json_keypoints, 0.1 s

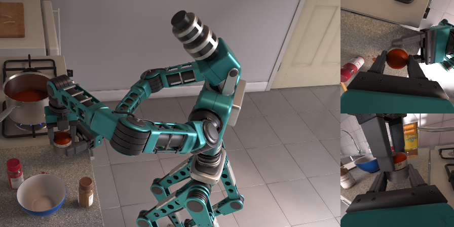R 474 313 967, 51 86 0, 86 -51 0, 57. L 477 317 1004, 0 0 -100, -81 -58 0, 56. Camera 17 1126 1910, 12 -76 -63, -95 -28 15
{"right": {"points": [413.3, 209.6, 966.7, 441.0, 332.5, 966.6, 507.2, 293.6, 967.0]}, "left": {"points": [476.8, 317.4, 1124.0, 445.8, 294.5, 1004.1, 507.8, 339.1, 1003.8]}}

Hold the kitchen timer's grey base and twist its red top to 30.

{"right": {"points": [413.3, 209.0, 967.0, 445.8, 328.9, 967.0, 501.0, 296.9, 967.1]}, "left": {"points": [477.3, 317.1, 1125.0, 445.4, 311.4, 1005.1, 508.6, 321.7, 1004.9]}}
